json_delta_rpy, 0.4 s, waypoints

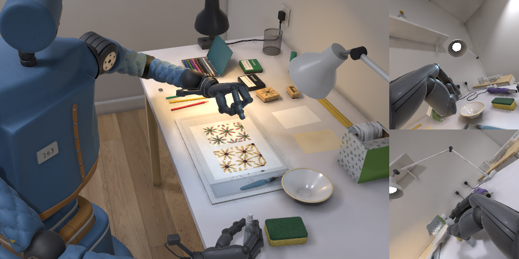R 707 36 75, 3 100 6, 99 -4 15, 13, tips 16 31 124, 25 61 125, 6 58 125, -13 54 122. L 557 328 172, 75 -38 -55, -62 -11 -77, 0, tips 25 -43 81, 23 -47 124, 6 -44 75, -13 -40 67. Camera 939 -632 856, -40 71 -58, 87 48 -1

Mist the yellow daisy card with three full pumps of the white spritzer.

{"right": {"position": {"x": 0.0, "y": 0.0, "z": -0.1}, "grip": 0.00, "thumb": {"thumb_x": 3.2, "thumb_y": 31.1, "thumb_z": -12.3}, "index": {"index_x": -1.0, "index_y": -17.7, "index_z": -6.8}, "middle": {"middle_x": 0.0, "middle_y": -7.7, "middle_z": -4.1}, "ring": {"ring_x": 0.0, "ring_y": -4.4, "ring_z": -2.0}}, "left": {"position": {"x": 0.1, "y": -0.1, "z": 0.0}, "thumb": {"thumb_x": 0.2, "thumb_y": -0.7, "thumb_z": -0.8}, "index": {"index_x": 0.1, "index_y": -1.7, "index_z": 0.3}, "middle": {"middle_x": 0.0, "middle_y": 0.1, "middle_z": 0.1}, "ring": {"ring_x": 0.1, "ring_y": -0.3, "ring_z": 0.0}}}
